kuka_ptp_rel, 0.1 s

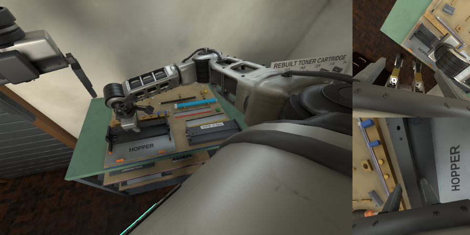R joints 76 26 -94 97 -115 86 9, 453 -94 62, 16 -13 -98, -89 41 -20, 42. L joints 105 21 -82 96 -74 101 -102, 402 38 317, 0 0 -100, 0 -100 0, 110. Torso joints 471. Base. Head -38 51. Camera 100 -46 498, 50 -38 -78, -61 -79 0

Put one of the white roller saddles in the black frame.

R: PTP_REL {A1 1.19, A2 1.40, A3 0.27, A4 1.36, A5 0.90, A6 0.82, A7 -1.94}
L: PTP_REL {A1 0.00, A2 -0.04, A3 -0.01, A4 -0.05, A5 -0.01, A6 0.00, A7 -0.01}
